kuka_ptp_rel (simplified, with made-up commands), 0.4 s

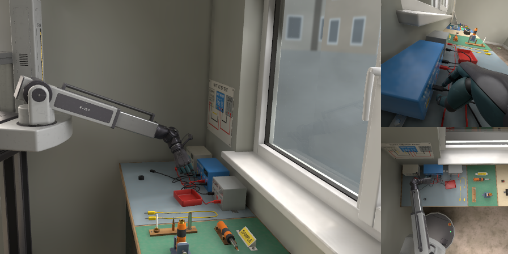R joints -35 69 191 -50 -69 143, 697 272 34, 49 9 -87, 19 -98 0, 7, tips 15 29 122, 15 66 123, 7 36 86, -9 32 78, -18 32 70. Torso joints 690. Base. Camera 857 -1565 678, -10 97 -22, 99 11 4

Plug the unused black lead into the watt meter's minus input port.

PTP_REL {A1 0.81, A2 -0.54, A3 -24.7, A4 -1.03, A5 6.29, A6 -4.98}
GRIP(7.4)
